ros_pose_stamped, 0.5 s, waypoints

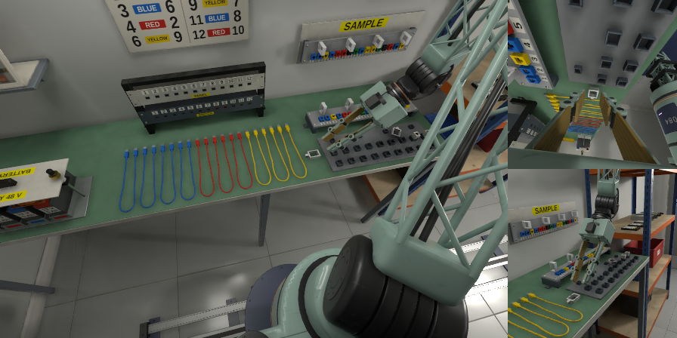R 526 -212 918, 1 66 -75, -100 0 -1, 40. Base. Camera 48 194 1579, 53 -12 -84, -22 -98 0
pose: {position: {x: 0.5262, y: -0.2121, z: 0.9179}, orientation: {x: -0.662, y: 0.662, z: 0.245, w: 0.251}}
gripper: {position: 0.0398}
base: {forward: 0.0000, left: 0.0000, turn_left: 0.000}

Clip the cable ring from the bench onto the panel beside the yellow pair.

pose: {position: {x: 0.5235, y: -0.1728, z: 0.8797}, orientation: {x: -0.653, y: 0.655, z: 0.269, w: 0.270}}
